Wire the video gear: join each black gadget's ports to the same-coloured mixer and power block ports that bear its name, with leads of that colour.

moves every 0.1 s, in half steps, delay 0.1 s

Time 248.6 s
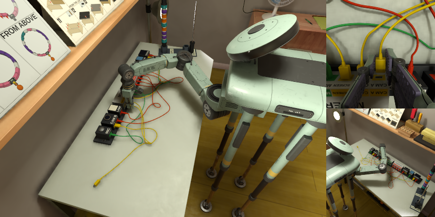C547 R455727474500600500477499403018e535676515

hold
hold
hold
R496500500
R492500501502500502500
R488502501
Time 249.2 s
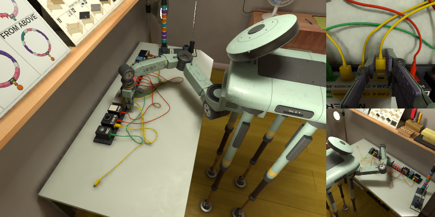C547 R454727474499600500477500403018e535676515

R488500503
R490500503
R490500503
R490498503
R488498503
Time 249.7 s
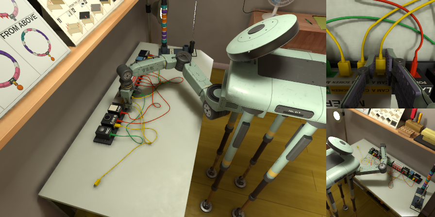C547 R452728475499600501477500403018e533677514

R486498503
R484498503
R482498503
R482498503
R482498503
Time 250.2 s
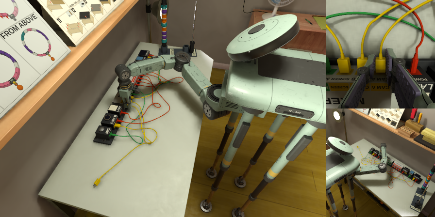C547 R450728475500600500477501403018e531677513

R478498506
R476498506
R498502500500500502500
R498502500500500504500
hold
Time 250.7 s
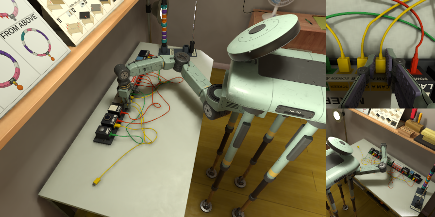C547 R450727475501600500477501403018e530677513

hold
hold
hold
R500498500500500504500
R504498500
hold
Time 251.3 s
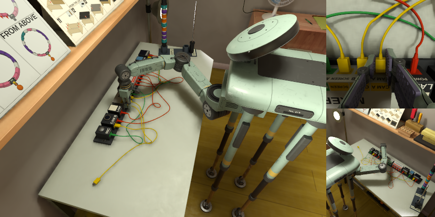C547 R450728475499600501477500403018e531677513

hold
R500498500500500500500
hold
hold
hold
R500500500
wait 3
R500500500500500500510
R500500500500500500504
hold
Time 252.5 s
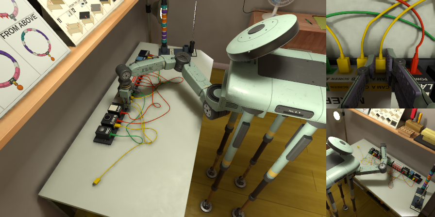C547 R450728475499600500477500403021e532678514

R504488500
R510468497
R510444479
R506428453500498498513
R494436416500488498500e459458465
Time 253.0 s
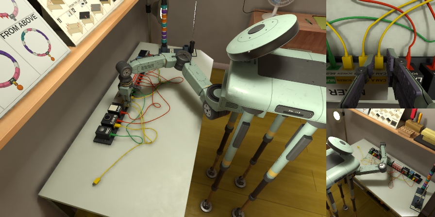C547 R452720473498600500477500403023e532675513

R479462387500474500500e438470453
R470486370500462500500e421486442
R466500368500458500500e417496434
R466504364500454500500e416500426
R466506366500454502500e422504422
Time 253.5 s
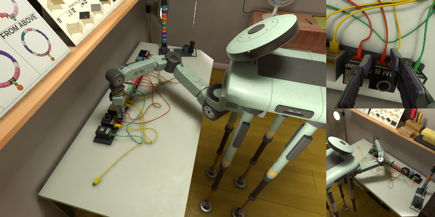C547 R445713442499600501505501400036e516669501

R466506366500454502500e423508414
R466506366500454502500e429506407
R466506364500454500500e434502397
R466506366500454500500e442506392
R466508366500452502500e447510386
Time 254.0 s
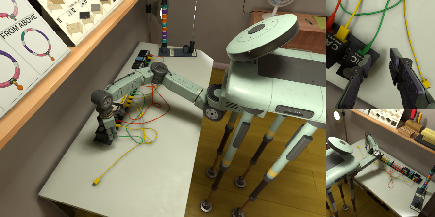C547 R436714407499600501545501411036e497670477

R466510368500454502500e457512383
R466516368498454502500e465512378
R464524370498456502500e472518372
R467530382500462502500e482520375
R472532400500474502500e492520390
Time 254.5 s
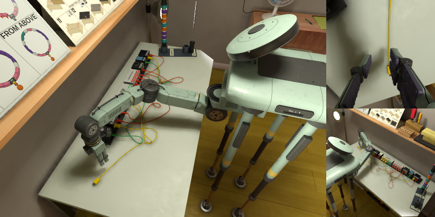C547 R428718373499600500577501436036e486673445

R478528427498486502500e498516420
R484522451498494502500
R490512475
hold
hold
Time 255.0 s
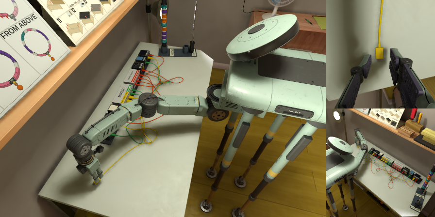C547 R424723358499600500583501444036e485677424

R498502502500500500494
R500510502
R500520504500498500500
R500532506500496500500
R501542508500494500500
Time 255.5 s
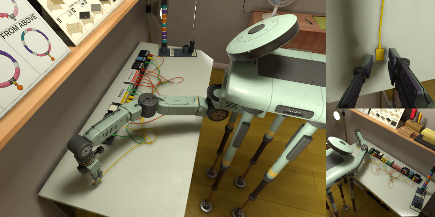C547 R424726359499600500583501445030e485678425

R500546506
R500544504500496498500
R500532502
R500520500
R500508500
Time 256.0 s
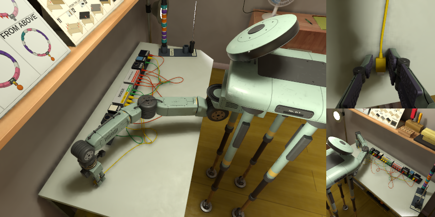C547 R424737360500600500585500448030e483684427

hold
R500502500500500500470
hold
hold
hold
hold
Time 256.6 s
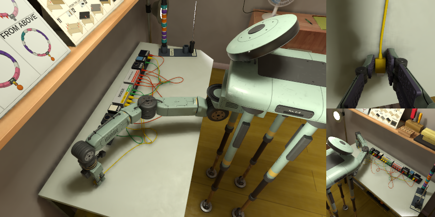C547 R424737360500600500585500448020e483684427

hold
hold
hold
hold
hold
R506486506e501484510
